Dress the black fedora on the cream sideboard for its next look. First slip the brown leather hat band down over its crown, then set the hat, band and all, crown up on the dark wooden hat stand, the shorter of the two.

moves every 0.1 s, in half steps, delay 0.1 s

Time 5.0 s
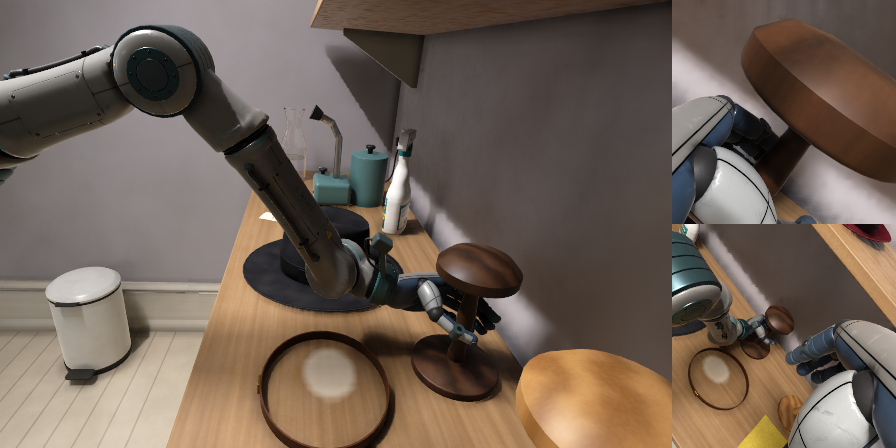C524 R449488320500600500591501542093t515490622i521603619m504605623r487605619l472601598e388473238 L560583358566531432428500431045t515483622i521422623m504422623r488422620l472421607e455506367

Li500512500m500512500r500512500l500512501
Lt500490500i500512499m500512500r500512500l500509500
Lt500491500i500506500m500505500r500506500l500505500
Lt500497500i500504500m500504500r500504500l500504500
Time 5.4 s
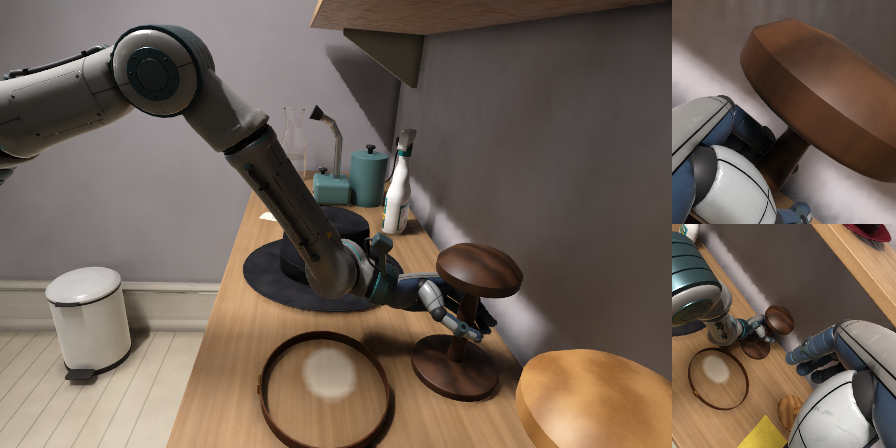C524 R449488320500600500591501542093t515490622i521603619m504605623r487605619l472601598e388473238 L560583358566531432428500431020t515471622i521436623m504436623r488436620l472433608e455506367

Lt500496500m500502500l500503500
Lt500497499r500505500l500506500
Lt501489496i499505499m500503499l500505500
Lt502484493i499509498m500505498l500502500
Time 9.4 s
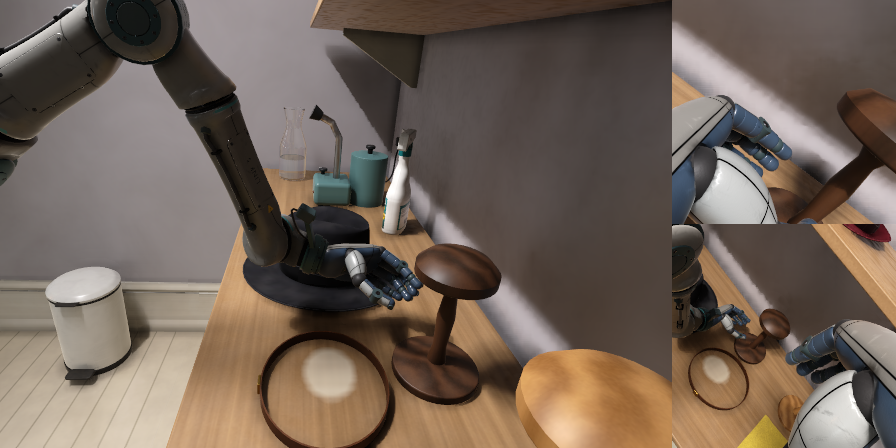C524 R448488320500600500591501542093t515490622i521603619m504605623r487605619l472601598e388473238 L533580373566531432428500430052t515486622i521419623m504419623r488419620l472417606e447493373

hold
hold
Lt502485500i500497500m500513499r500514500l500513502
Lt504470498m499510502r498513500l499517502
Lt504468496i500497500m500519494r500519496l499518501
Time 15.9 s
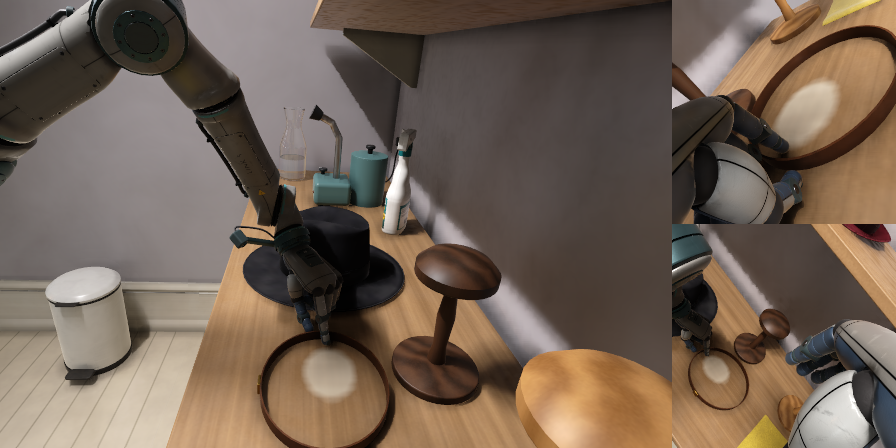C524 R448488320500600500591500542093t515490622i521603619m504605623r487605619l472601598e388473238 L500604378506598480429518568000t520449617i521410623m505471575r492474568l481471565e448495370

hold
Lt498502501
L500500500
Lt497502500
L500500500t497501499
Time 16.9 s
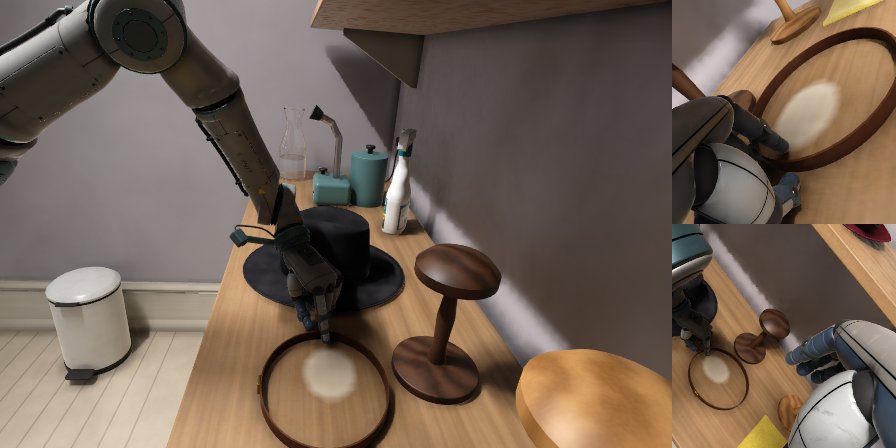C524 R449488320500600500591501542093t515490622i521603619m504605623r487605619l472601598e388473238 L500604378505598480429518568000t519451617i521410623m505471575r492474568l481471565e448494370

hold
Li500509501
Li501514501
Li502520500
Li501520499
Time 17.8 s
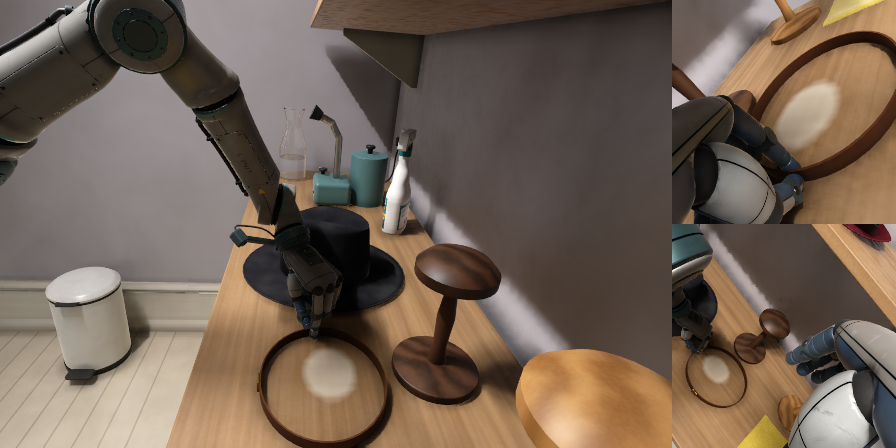C524 R449488320500600500591501542093t515490622i521603619m504605623r487605619l472601598e388473238 L500603378505598480429518568000t519453619i522440622m505471575r492474568l481471565e448494370

Lt499494496i498518493
Lt499490495i498518493
Lt500486493i498518492
Lt500482492
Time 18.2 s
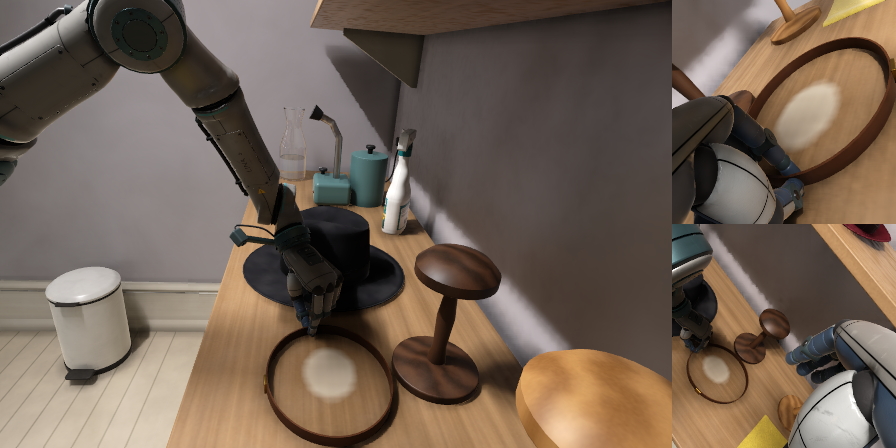C524 R449488320500600500591501542093t515490622i521603619m504605623r487605619l472601598e388473238 L500603378505598480429518568000t518455619i521443621m505471574r492474568l481471565e448494370

L500498500
L503478497
L501454496500498500500
L494432508500492500500
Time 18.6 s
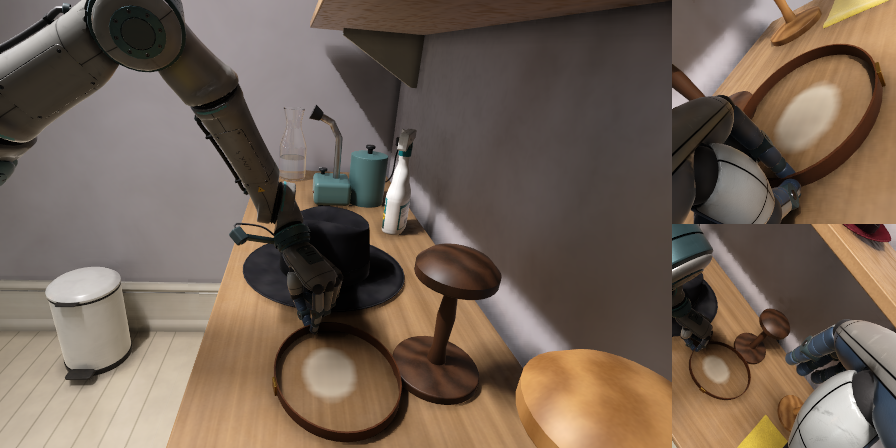C524 R449489320499600500591501542093t515490622i521603619m504605623r487605619l472601598e388473238 L500600378505598480429518568000t515454619i517442621m505470574r492474568l481471565e446491367

L487418525500484500500
L478416542500480500500
L475420552500476500500
L474418556500474500500
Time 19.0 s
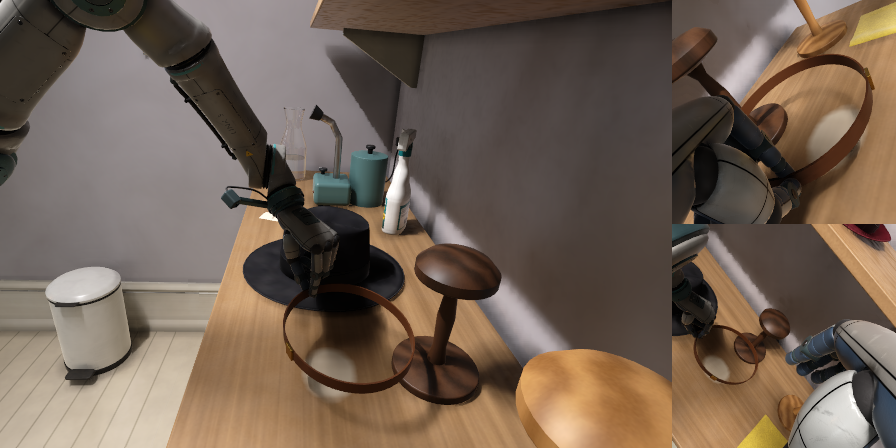C524 R448488320499600500591501542093t515490622i521603619m504605623r487605619l472601598e388473238 L496583384508598481421518558000t516454619i517441621m505470574r492474568l481471565e436480363

L472420555500474500500
L472430555499472502500
L471440556499468502500
L471458554500466500500
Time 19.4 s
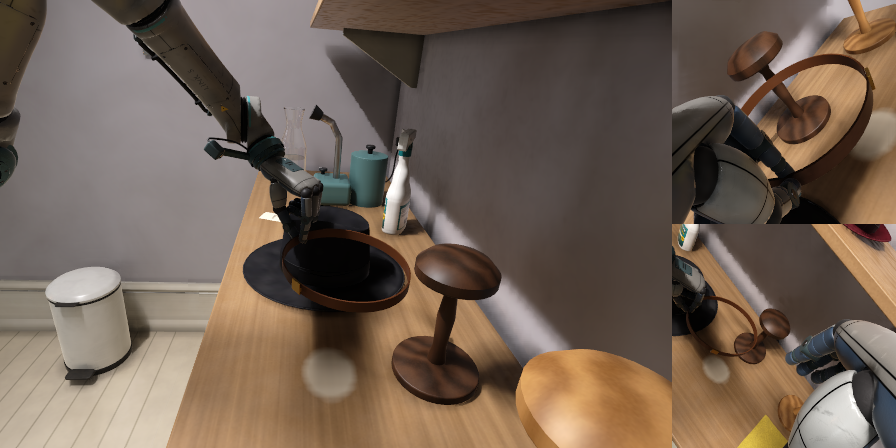C524 R448488320499600500591501542093t515490622i521603619m504605623r487605619l472601598e388473238 L490566397512598483410518539000t516454619i517441621m505470574r492474568l481471565e427474359

L471478546500466500500
L474492541500466500500
L475498539500464500500
L475500539500466500500
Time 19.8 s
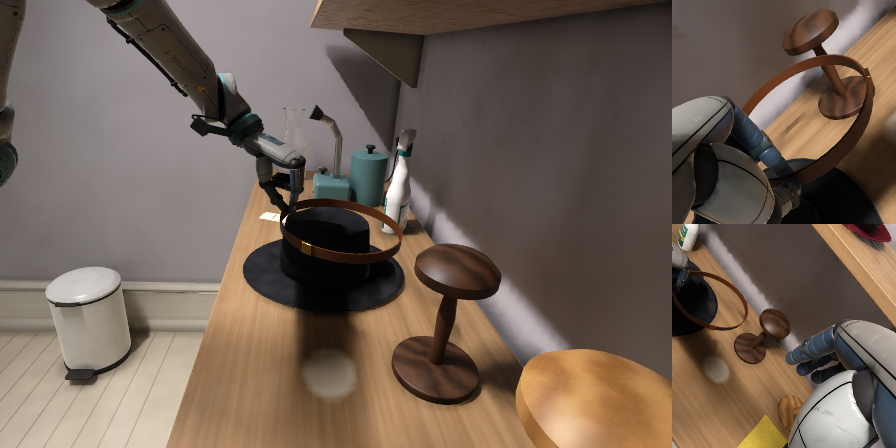C524 R449488320499600500591501542093t515490622i521603619m504605623r487605619l472601598e388473238 L485561406516598486403518517000t516454619i517441621m505470574r492474568l481471565e426473356

L476500538500466500500
L478500536502466501500
L482500534502466501500
L484500531501466498500
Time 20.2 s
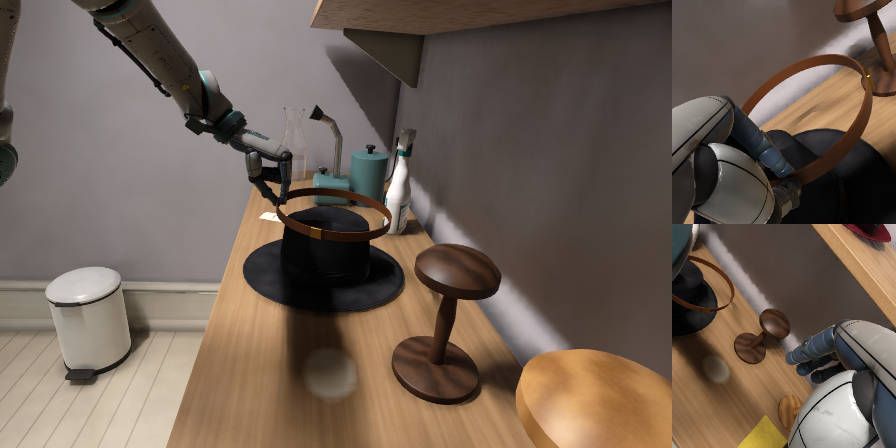C524 R449488320500600500591501542093t515490622i521603619m504605623r487605619l472601598e388473238 L479561416519598491402517488000t516454619i517441621m505470574r492474568l481471565e427475350

L486500532501464498500
L489500532500466500500
L490500531500466500500
L491500529502466501500
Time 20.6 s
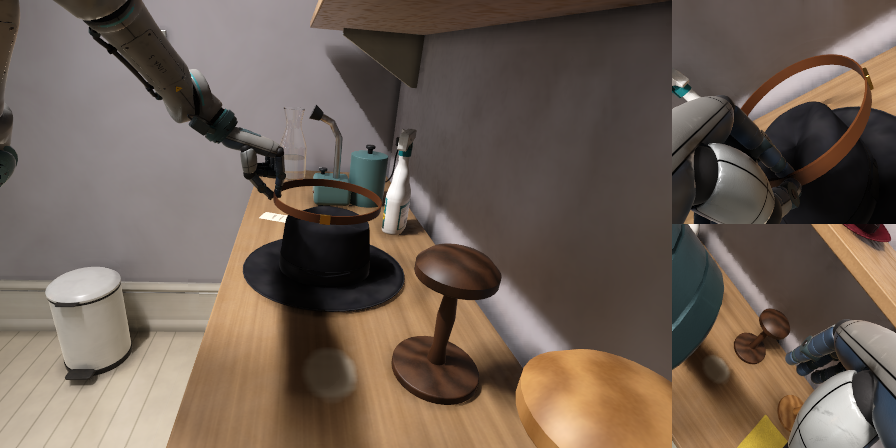C524 R449488320500600500591501542093t515490622i521603619m504605623r487605619l472601598e388473238 L477561423521598496408518465000t516454619i517441621m505470574r492474568l481471565e429478346

L491500526502468501500
L492500522500474500500
L494500516500482500500
hold
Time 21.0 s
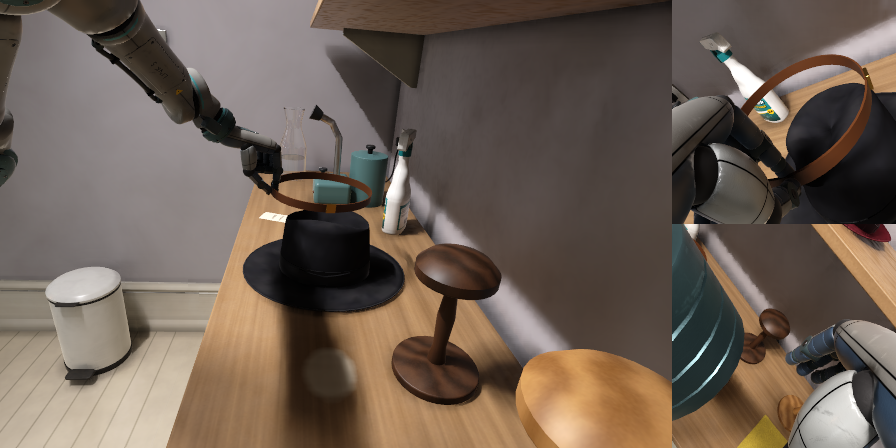C524 R449488320500600500591501542093t515490622i521603619m504605623r487605619l472601598e388473238 L474561429521598501419518443000t516454619i517441621m505470574r492474568l481471565e433483341

hold
hold
L500506500500506500500
L502512501497514500500
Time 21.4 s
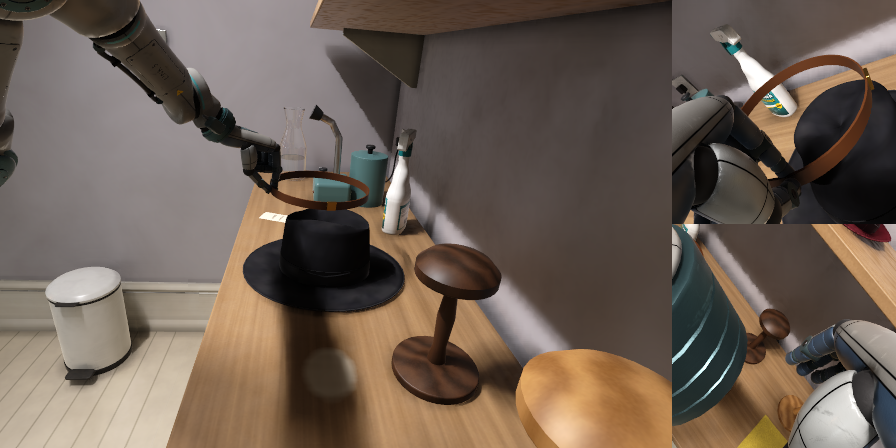C524 R449488320500600500591501542093t515490622i521603619m504605623r487605619l472601598e388473238 L474561430521598502421518442000t516454619i517441621m505470574r492474568l481471565e433483341

L502514504496520499500
L502516504494522498500
L502516504494522498500
L503516503494522498500
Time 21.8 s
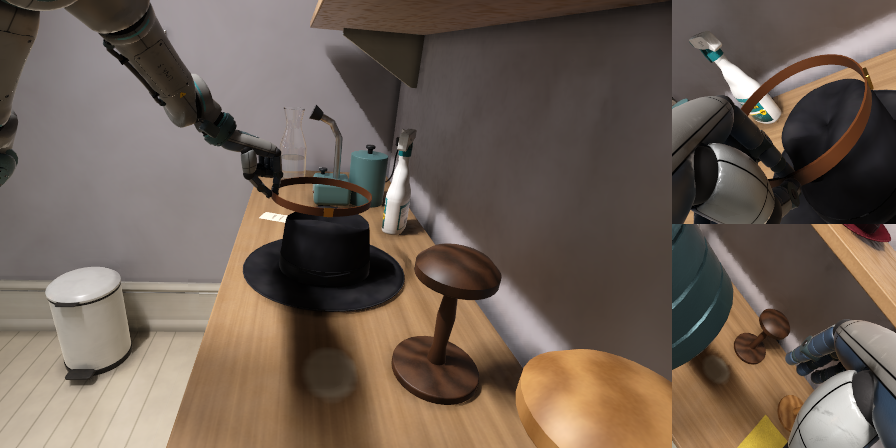C524 R449488320500600500591500542093t515490622i521603619m504605623r487605619l472601598e388473238 L475564430521598496414517452000t516454619i517441621m505470574r492474568l481471565e433480350

L503526503496520499500
L502538501497514500500
L500546500497508500500
L500550500
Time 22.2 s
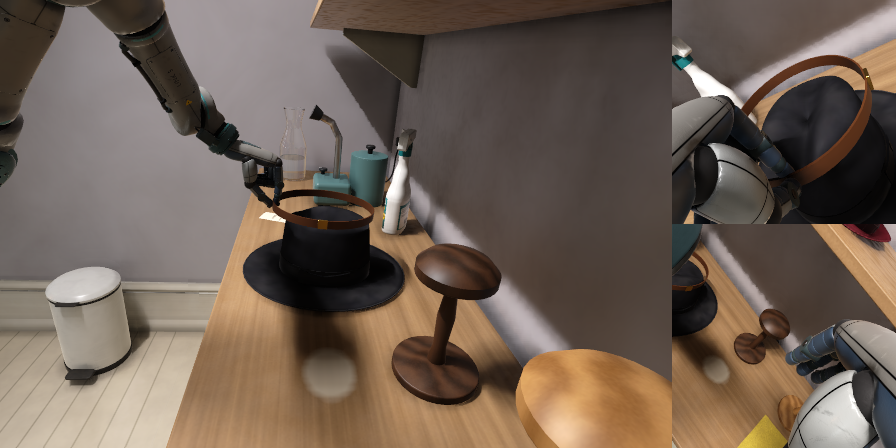C524 R448488320500600500591500542093t515490622i521603619m504605623r487605619l472601598e388473238 L475570430520597490408516465000t516454619i517441621m505470574r492474568l481471565e434479361

L502550501
L502550501
L500550500
L500548500
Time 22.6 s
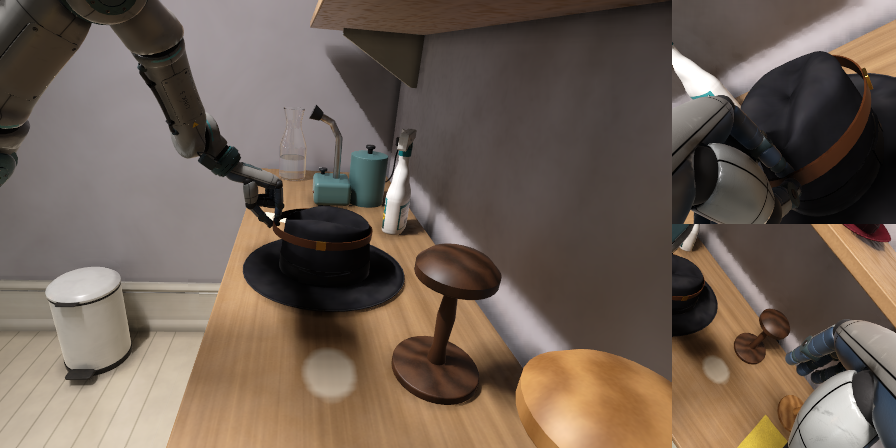C524 R449488320500600500591500542093t515490622i521603619m504605623r487605619l472601598e388473238 L475583430520597489407515466000t516454619i517441621m505470574r492474568l481471565e439483369

L500546500
L500540500
L500524500
hold
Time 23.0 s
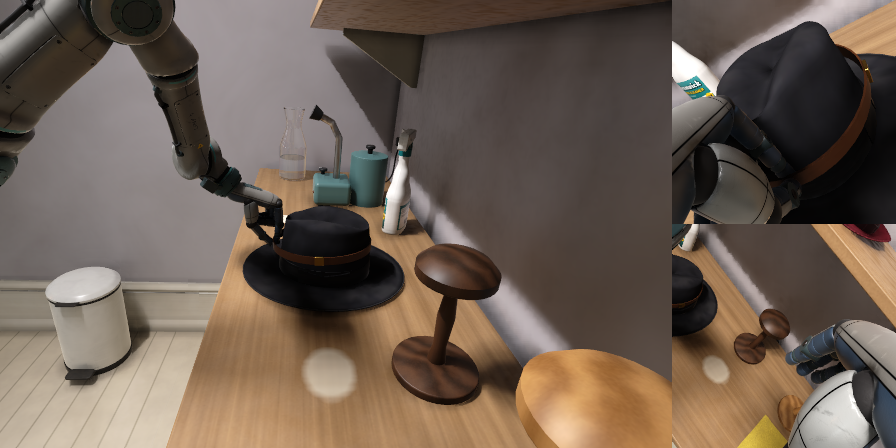C524 R449488320500600500591500542093t515490622i521603619m504605623r487605619l472601598e388473238 L475592430520597489407516466000t516454619i517442621m505470574r492474568l481471565e442487373

L500500500
hold
Lt497509501i499498500
Lt495524502i499495501
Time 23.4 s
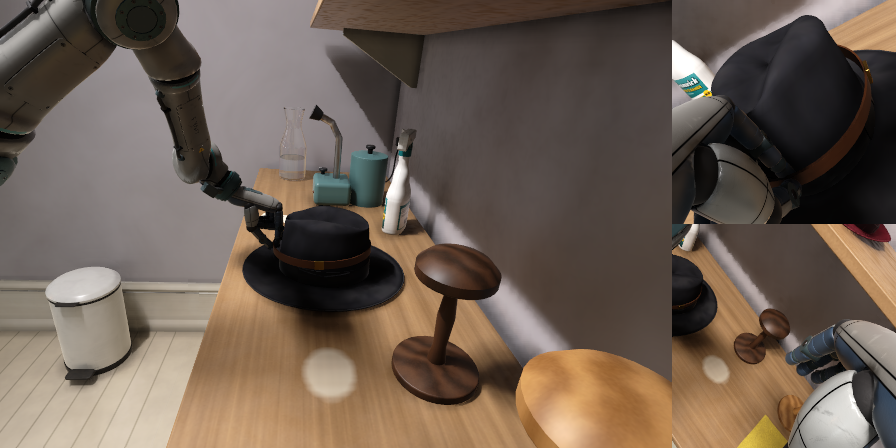C524 R449488320500600500591500542093t515490622i521603619m504605623r487605619l472601598e388473238 L476593430521597489407516466000t516454619i517442621m505470574r492474568l481471565e442488374

Lt492539503i499493501
Li499494501
Lt496521500
Lt497518498i499500500
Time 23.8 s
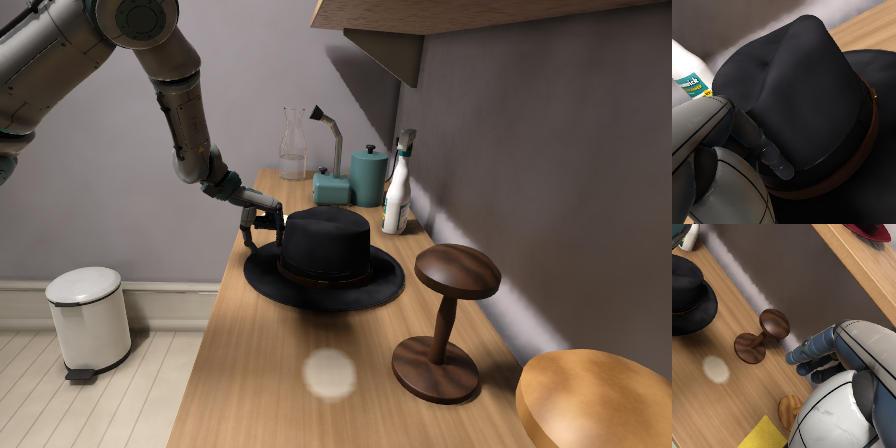C524 R448488320500600500591501542093t515490622i521603619m504605623r487605619l472601598e388473238 L475593430521597489407516466022t508491623i516436622m505471574r492474568l481471565e442488374

Lt497516498i500504500
Lt498517497i501507499
Lt499513497i502505500
Lt499509497i503502500
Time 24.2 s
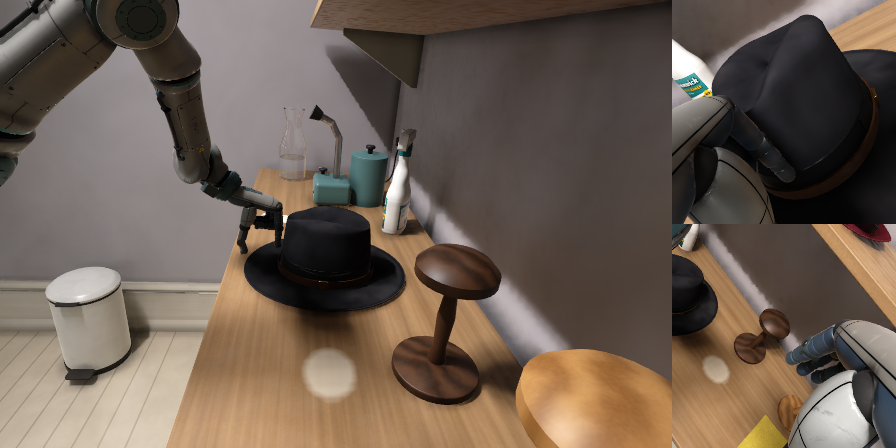C524 R449488320500600500591501542093t515490622i521603619m504605623r487605619l472601598e388473238 L476593430521597489407516466040t505511620i516441622m505471574r492474568l481471565e442487374

Li504500501
hold
hold
L500484500
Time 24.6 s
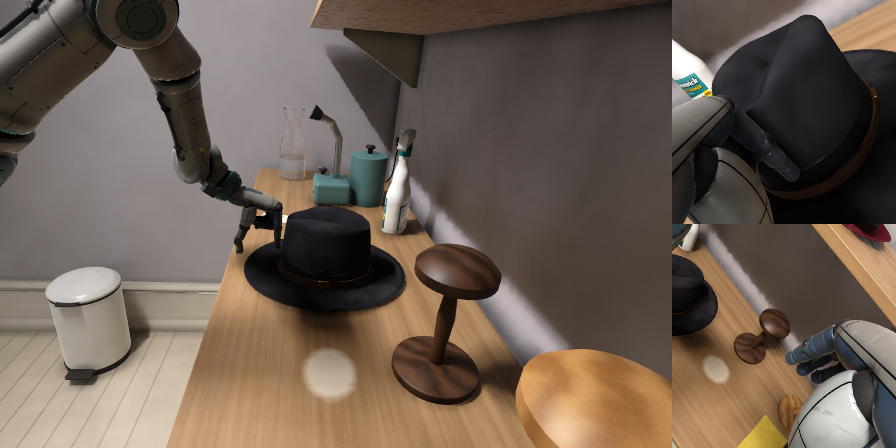C524 R449488320500600500591501542093t515490622i521603619m504605623r487605619l472601598e388473238 L476593430521597489407516466046t504517618i521441622m505471574r492474568l481471565e442487374

L500466500
L498458499
L498454499
L500444500
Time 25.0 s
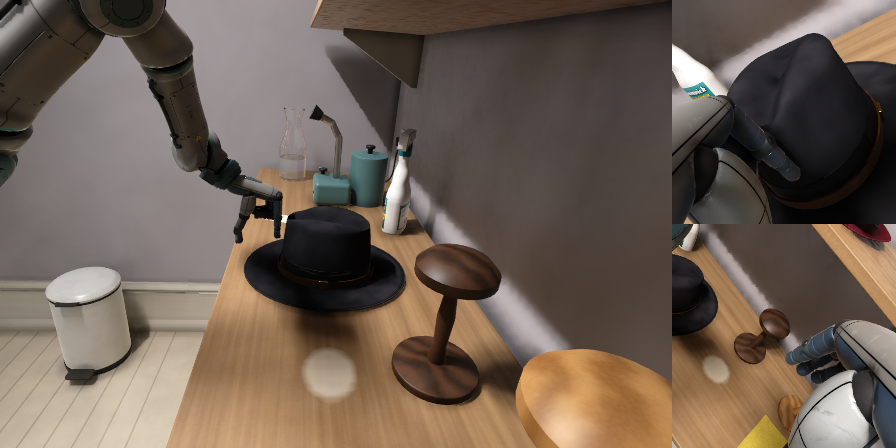C524 R449488320500600500591501542093t515490622i521603619m504605623r487605619l472601598e388473238 L476584430521597489407516466046t504517618i521441622m505471574r492474568l481471565e439483369

L500434500
L500426500
L500428500
L501442498
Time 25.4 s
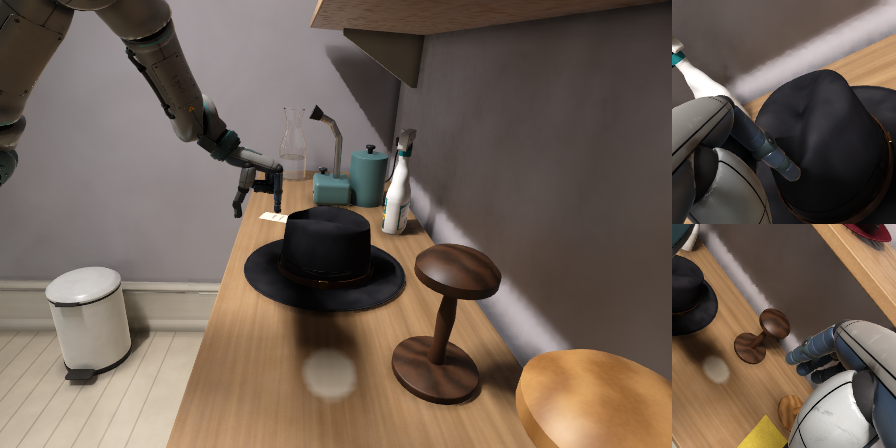C524 R448488320499600500591501542093t515490622i521603619m504605623r487605619l472601598e388473238 L475569430521597489407516466046t504517618i521441622m505471574r492474568l481471565e433478361

L503458500
L502480501
hold
hold
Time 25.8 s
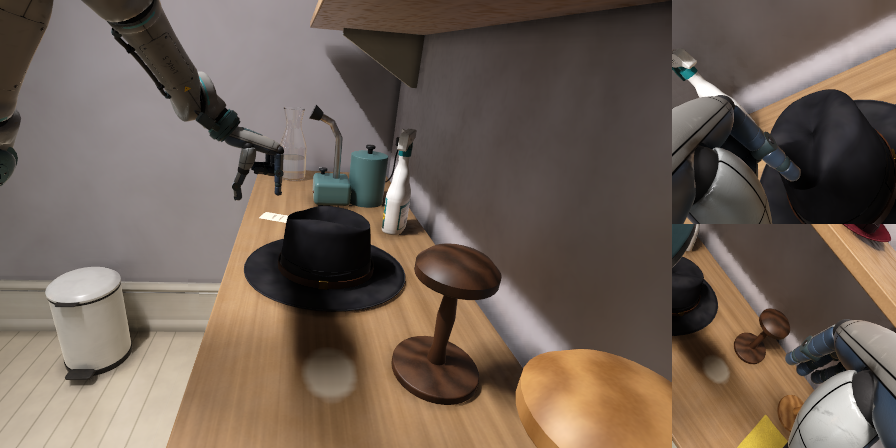C524 R449488320500600500591501542093t515490622i521603619m504605623r487605619l472601598e388473238 L476563430520597489407516466046t504517618i521441622m505471574r492474568l481471565e431477359

hold
Li500492501m500500508
Lm500496513
Li500486501m501493514
Li500487500m500492514
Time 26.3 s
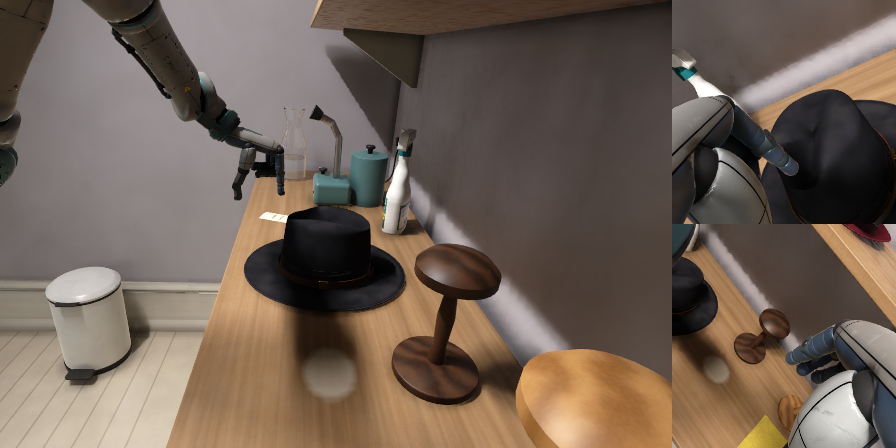C524 R449488320500600500591501542093t515490622i521603619m504605623r487605619l472601598e388473238 L476563430520597489407516466053t504517618i521432623m506467586r492474568l481471565e431477359

Li500489500m499490513
Li501488500m499489513
Li502484498m500488512
Li502486498m500487511
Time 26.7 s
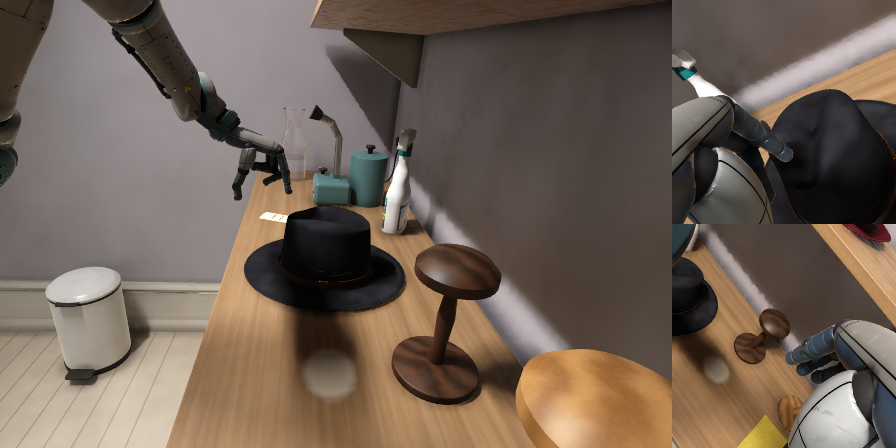C524 R449488320500600500591501542093t515490622i521603619m504605623r487605619l472601598e388473238 L476563430520597489407516466065t504517618i521418624m505456601r492474568l481471565e431477359

Li501490498m500485510
Li501491498m500484509
Li500491497m500483507
Li500491497m500482506
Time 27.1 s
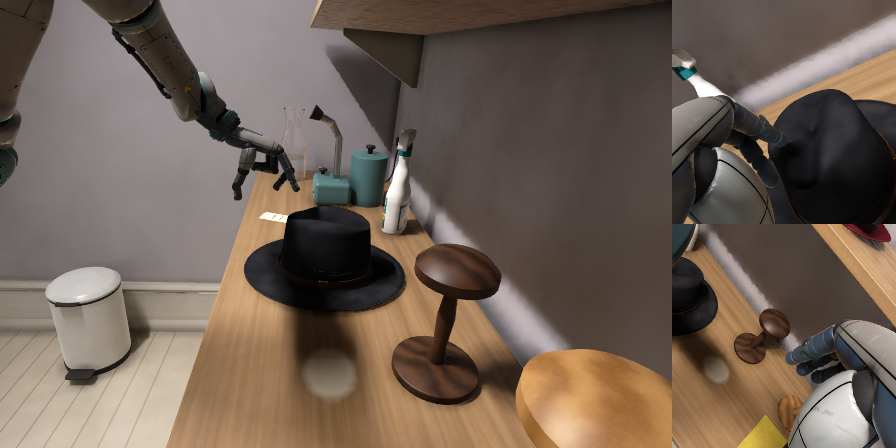C524 R449488320500600500591501542093t515490622i521603619m504605623r487605619l472601598e388473238 L476563430520597489407516466082t504517618i523403621m505437614r492474568l481471565e431477359

Li501491497m500482505
L502498501503508500500i501492496m500481503
L504496501507516498500i501492496m500481501
L509496502508524496500i501492496m499480500
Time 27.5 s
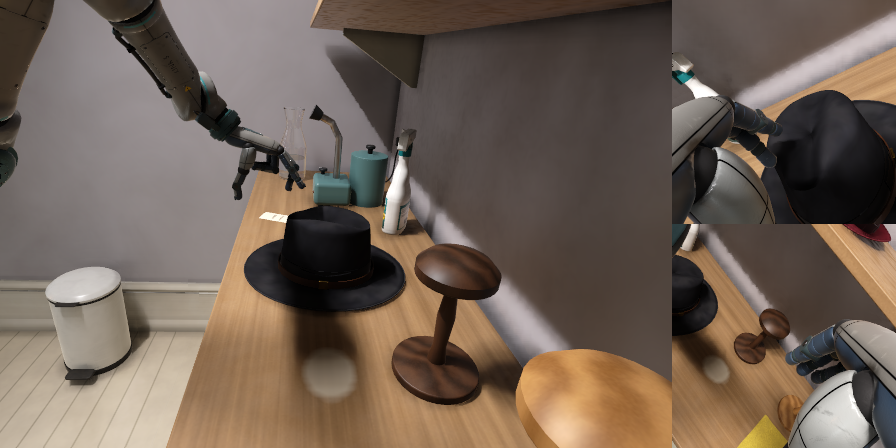C524 R449488320500600500591501542093t515490622i521603619m504605623r487605619l472601598e388473238 L476563430520597490406516470093t504517618i524391617m505414620r492474568l481471565e431476359

L509496502511530496500i501492496m499480498
L509496502512532495500i501492495m500480496
L510494503512534495500i500492495m500481494e481488541
L510494503511534496500i500493495m500484495e481490541
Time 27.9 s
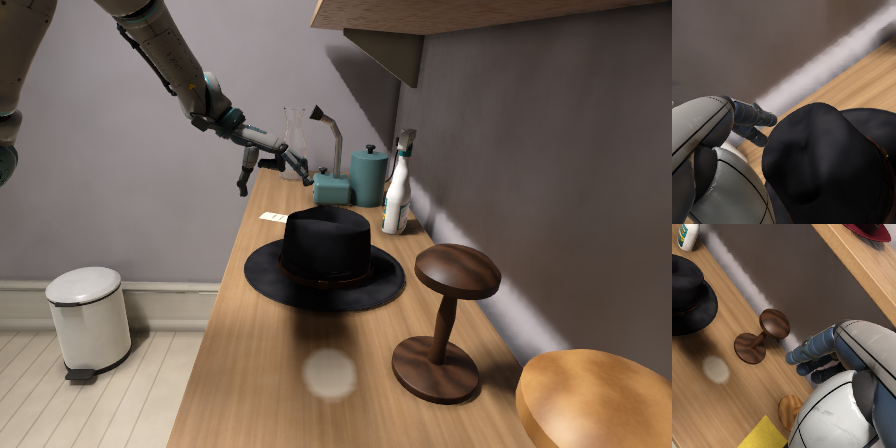C524 R449488320500600500591501542093t515490622i521603619m504605623r487605619l472601598e388473238 L478561431522597494402522497093t504517618i525380611m504385617r492474568l481471565e427474368

L509496502511532496500i500493495m500488496
L509496502513532498500i501493494m500491497e499504526
L510494503513534498500i501493494m500492497e509510521
L510496503511534496500i501492492m500493497e505508525
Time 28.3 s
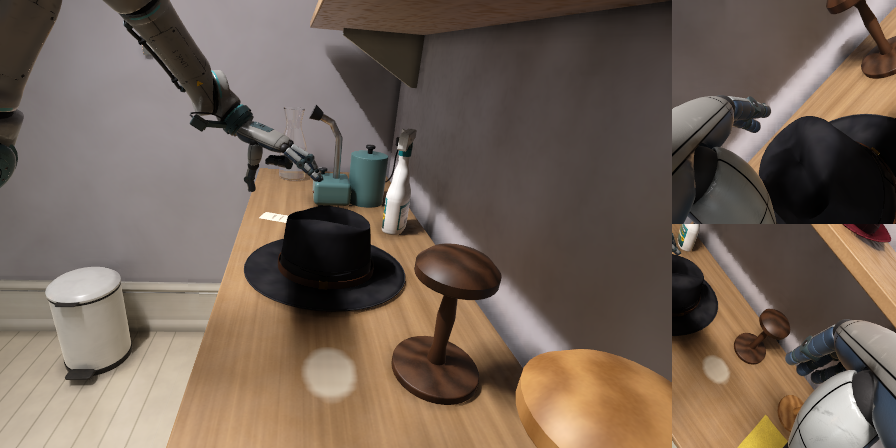C524 R448488320500600500591500542093t515490622i521603619m504605623r487605619l472601598e388473238 L480560432523597497405523521093t504517618i525372605m504372612r492474568l481471565e426473373

L509496502511532496500i501491491m500494497e497502529
L509494502512532495500m500494497e502504523
L509494502512534495500m500494497e511512517
L510496503511534496500m500495497
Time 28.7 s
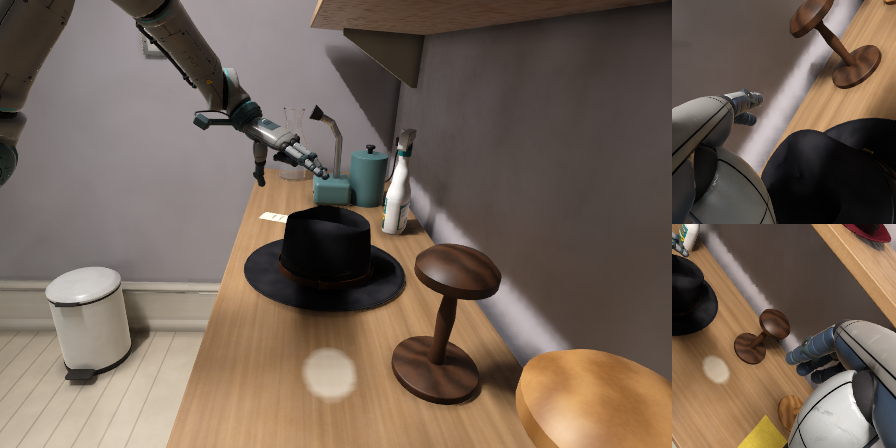C524 R448488320500600500591500542093t515490622i521603619m504605623r487605619l472601598e388473238 L483559432526596500416523550093t504517618i526362595m504362608r492474568l481471565e427475379

L510496503511532496500m500495497
L510496503511532496500e505508519
L509494502513534498500e514514512
L509496502513534498500e510512516
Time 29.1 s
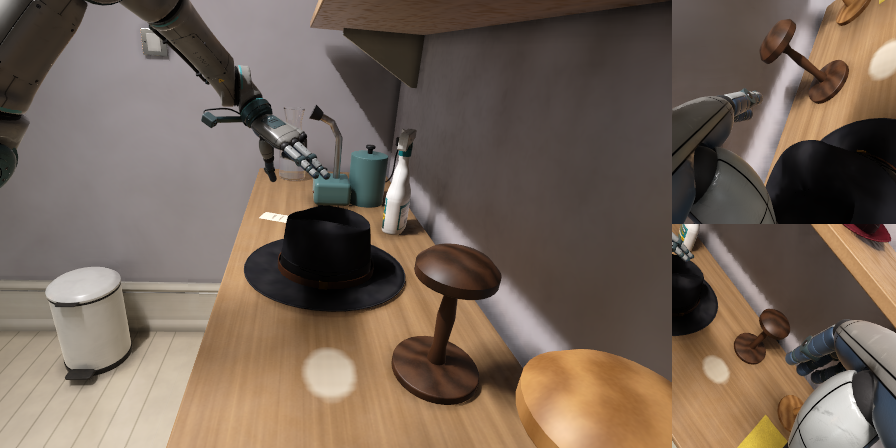C524 R448488320500600500591500542093t515490622i521603619m504605623r487605619l472601598e388473238 L485558433529596502432519571093t504517618i526362595m504357605r492474568l481471565e428477384

L512498502511532496500e510512516
L510500503511532496500e515514513
L510502503511532496500e508514515
L510504503511530496500e503512518
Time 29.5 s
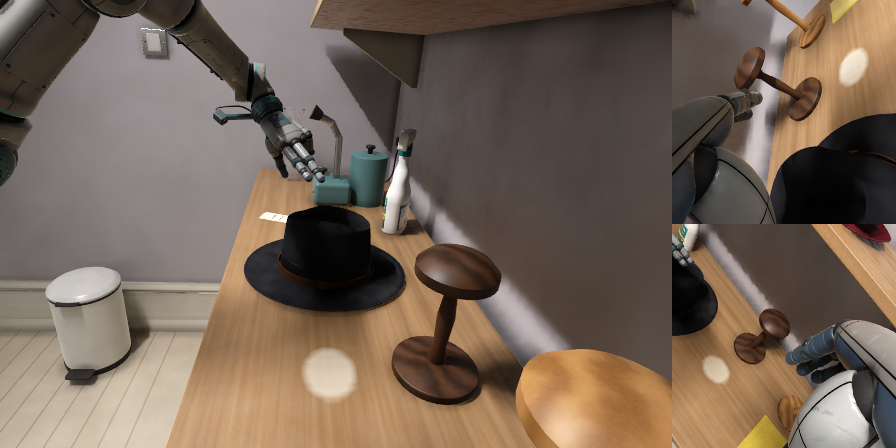C524 R449488320500600500591500542093t515490622i521603619m504605623r487605619l472601598e388473238 L487558434532595502450514586093t504517618i526362595m504357605r492474568l481471565e430479386

L512506505511530496500e508514515
L512508505511530496500e518518510
L513510503511528496500e514516512
L513512503510528498500e508514515
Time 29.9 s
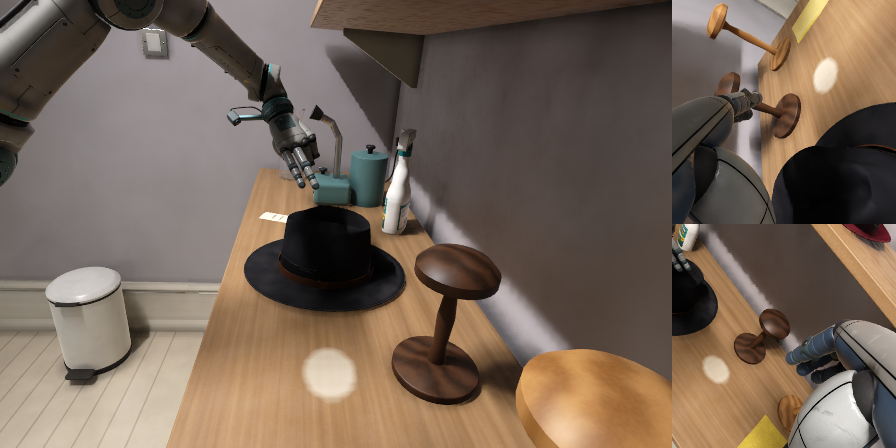C524 R449488320500600500591500542093t515490622i521603619m504605623r487605619l472601598e388473238 L490559434535594503472508596093t504517618i526362595m504357605r492474568l481471565e432483390

L512512505510528498500e514518512
L512512505511528496500e519522505
L512512505511526496500e516520506
L513512503510526498500e516520506
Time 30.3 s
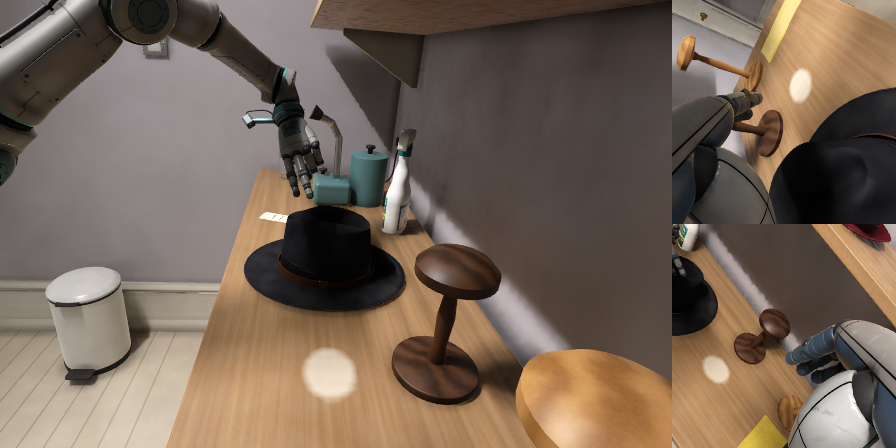C524 R449488320500600500591500542093t515490622i521603619m504605623r487605619l472601598e388473238 L492562435538592502493500600093t504517618i526362595m504357605r492474568l481471565e435487392

L513512503508528496500e520524501
L512514505511528496500e523526498
L512514505511528496500e521524497
L513512503510528498500e521524497
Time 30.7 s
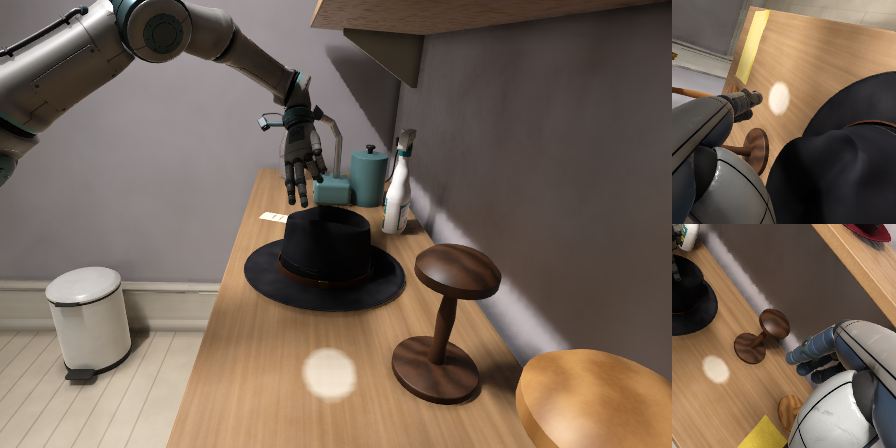C524 R449488320500600500591501542093t515490622i521603619m504605623r487605619l472601598e388473238 L495565436541591501514493599093t504517618i526362595m504357605r492474568l481471565e439492393

L512512505510528498500e520526498
L512514505511526496500e517524499
L512512502510526495500e518524494
L509508502508522496500e522524492
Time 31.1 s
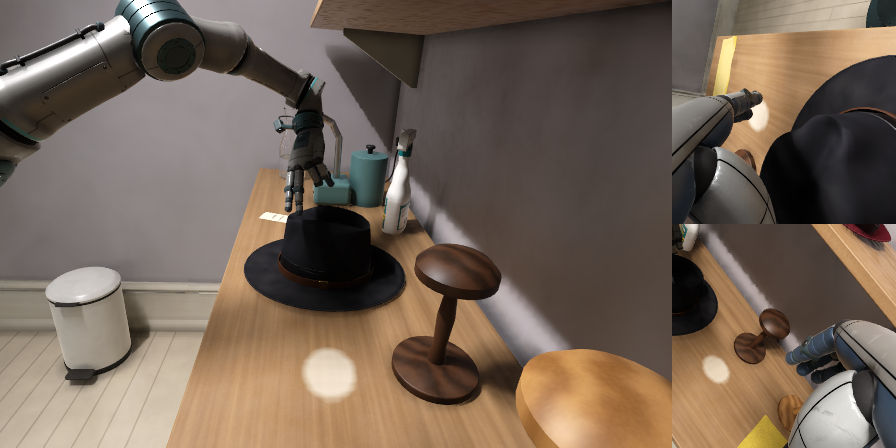C524 R449488320500600500591501542093t515490622i521603619m504605623r487605619l472601598e388474238 L498568437544590498537484591093t504517618i526362595m504357605r492474568l481471565e445499392

L507508504506516500500e516522493
L504504501503510500500
hold
L500500500
